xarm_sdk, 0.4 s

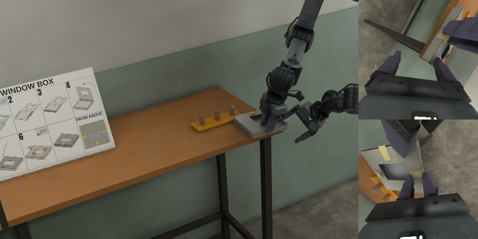R 442 -132 833, 6 -32 -95, 14 94 -31, 25. L 352 -112 798, 35 -67 -66, 31 -58 75, 87. Base. Camera 1454 1162 1709, -41 -79 -45, -86 50 -9
right.set_servo_cartesian([441.9, -131.6, 833.2, -161.8, 5.9, 173.6])
right.set_gripper_position(230)
left.set_servo_cartesian([352.3, -112.1, 797.5, 131.0, 0.2, 27.8])
left.set_gripper_position(785)
base.move(0.0, 0.0, 0.0)

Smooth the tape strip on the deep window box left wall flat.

right.set_servo_cartesian([441.4, -131.4, 833.1, -161.8, 5.9, 173.6])
left.set_servo_cartesian([350.6, -110.6, 793.1, 132.1, 0.2, 27.7])
left.set_gripper_position(775)
base.move(-0.1, 0.0, 0.0)
